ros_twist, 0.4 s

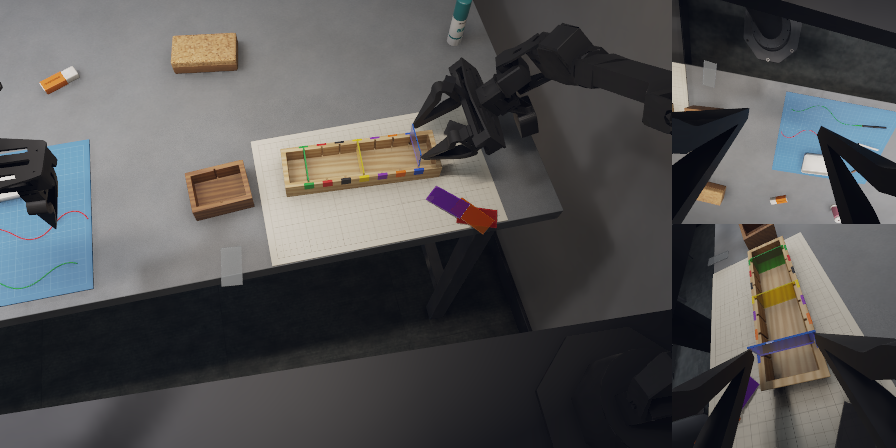R 479 -309 56, -5 70 -71, 100 -1 -8, 59. L 345 198 208, -5 -3 -100, 3 100 -3, 66. Camera 25 -102 767, 43 -7 -90, -15 -99 0

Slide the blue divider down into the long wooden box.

right_twist: {linear: {x: 0.002, y: -0.001, z: -0.010}, angular: {x: 0.00, y: -0.05, z: 0.00}}
right_gripper: {position: 0.054}
left_twist: {linear: {x: 0.000, y: 0.000, z: 0.000}, angular: {x: 0.00, y: 0.00, z: 0.00}}
left_gripper: {position: 0.066}
